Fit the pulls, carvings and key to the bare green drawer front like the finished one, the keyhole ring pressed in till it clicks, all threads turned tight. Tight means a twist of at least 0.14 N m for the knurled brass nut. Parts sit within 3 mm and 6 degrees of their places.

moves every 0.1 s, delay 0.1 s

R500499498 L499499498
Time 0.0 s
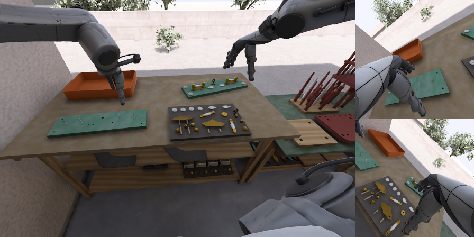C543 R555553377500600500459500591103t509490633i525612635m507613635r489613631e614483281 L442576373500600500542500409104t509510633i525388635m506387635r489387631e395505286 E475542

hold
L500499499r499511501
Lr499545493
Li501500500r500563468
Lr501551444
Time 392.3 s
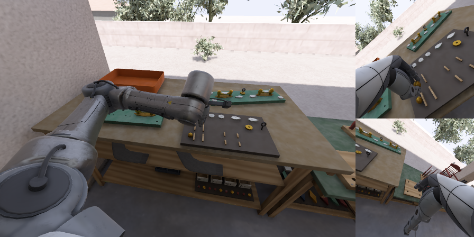C539 R652554270500600500549500587103t509490633i525612635m507613635r489613631e610485166 L518592366501600501487501401013t516465634i526437636m506436635r489453560e428556358 E529539

L451498524500467501500t500486495i498508497e476457493
L450499524499467501500t500486496m500507497e477459491
L450499524499467500500t500487496e480461489
L450498523500466500500t500486496e484465489
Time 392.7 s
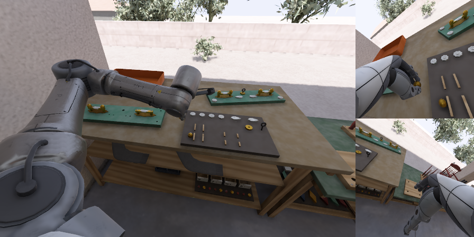C539 R652554270500600500549500587103t509490633i525612635m507613635r489613631e610485166 L497592376501600500536499407012t516465634i526438635m507436635r489453560e417539353 E529539

L450498523500466501500t500486495e486468489
L451499524500467501500t500486495e488481491
L451499524500466501500t500486496i499507498e489487492
L451500523500466501500t500486496e491489493
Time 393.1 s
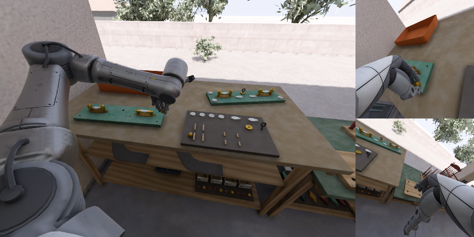C539 R652554270500600500549500587103t509490633i525612635m507613635r489613631e610485166 L476592386501600500577499436012t516465634i526438635m507437635r489453560e410529349 E529539

L451499523500467501500t500486496e492492494
L452500523500468501500t500486496e495491495
L453502523500469501500t500486496e496494496
L455504522500469501500t500486496e499496498
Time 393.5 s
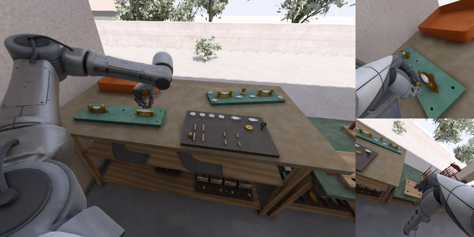C539 R652554270500600500549500587103t509490633i525612635m507613635r489613631e610485166 L456593396501600500598499479012t516465634i526438636m507437635r489453560e406525346 E529539

L463508517500475501500t499486496i498507497e502497500
L477512510501486501500t499486496e503501502
L490512504501494501500t499486496
L497510501t500486496
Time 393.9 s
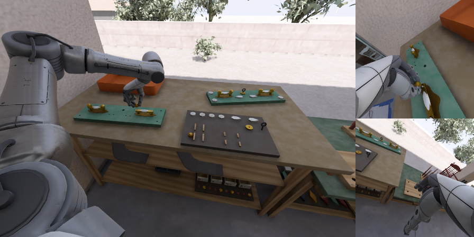C539 R652554270500600500549500587103t509490633i525612635m507613635r489613631e610485166 L445597402500600500600500504012t516465634i526438635m507437635r489453560e407525346 E529539

L500506500t499486496
L500503499t499486496
Lt499486496
Lt499486496
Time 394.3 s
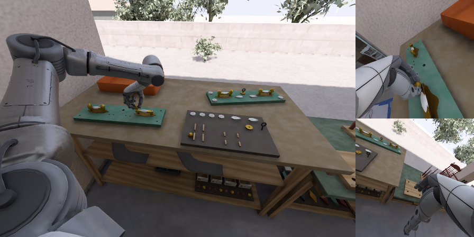C539 R652554270500600500549500587103t509490633i525612635m507613635r489613631e610485166 L444599402499600500600501504012t516465634i526438635m507437635r489453560e407526346 E529539

Lt499486496
Lt499486496
Lt499486496
Lt499486496
L500499499t499486496
L501499499t499486496
Lt499486496
Lt499486496
Lt499486496
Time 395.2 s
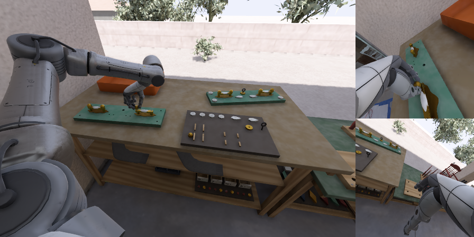C539 R652554270500600500549500587103t509490633i525612635m507613635r489613631e610485166 L445599402500600500600500504012t516465634i526438635m507437635r489453560e407526346 E529539

Lt499486496
Lt499486496
Lt499486496
Lt499486496
Lt499486496
Lt499486496
Lt499486496
L500500499t499486496
L501500500500500499500t499486496i499506498
L501500500t499486496
L500501499t499486496
L500502499t499486496
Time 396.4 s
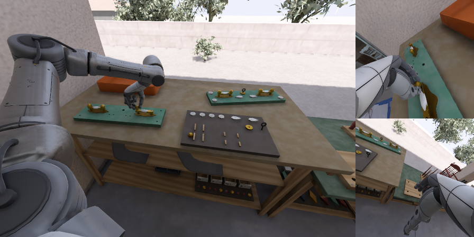C539 R652554270500600500549500587103t509490633i525612635m507613635r489613631e610485166 L445600402500600500600500504012t516465634i526438635m507437635r489453560e407526346 E529539

L500502499t499486496
L499502499t499486496
L499502499t499486496
L500501499t499486496i498507498
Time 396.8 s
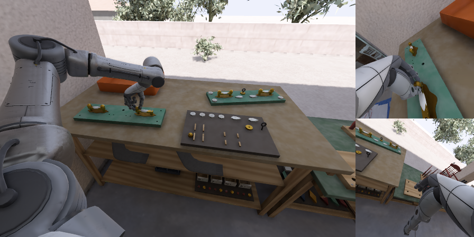C539 R652554270500600500549500587103t509490633i525612635m507613635r489613631e610485166 L445601402500600500600500504012t516465634i526437635m507437635r489453560e407527347 E529539

Lt499486496
Lt499486496
Lt498486495
Lt498486495
L500500499500505500500t498486496
L500500499500512500500t498487496
L500500499500522500500t498487496
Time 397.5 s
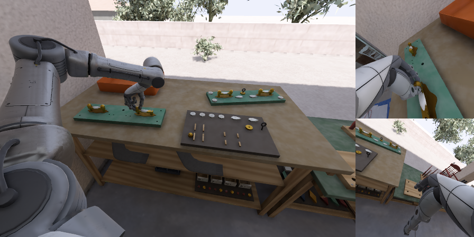C539 R652554270500600500549500587103t509490633i525612635m507613635r489613631e610485166 L445601402500600500600500499012t516465634i526437636m507437635r489453560e406527346 E529539

L499500499500532500500t498487496
L499500499500543499500t498487496
L499500499500551499500t498486496e466496474
L500500499500555499500t498486496
